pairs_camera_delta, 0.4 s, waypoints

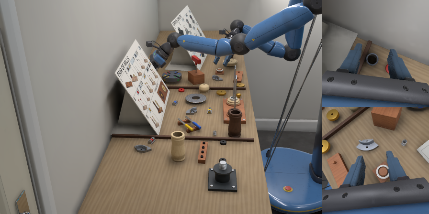R 311 -232 2067, -43 88 -20, -78 -25 58, 46. L -84 -168 1961, -67 69 27, -10 -44 89, 56. Base. Camera 1614, -4 -89 -45

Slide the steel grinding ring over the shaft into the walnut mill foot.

R: position x=+0 y=+0 z=+0 | L: position x=+1 y=+35 z=+15 grip=-12 | base forward=+0 left=+0 turn_left=+0.0
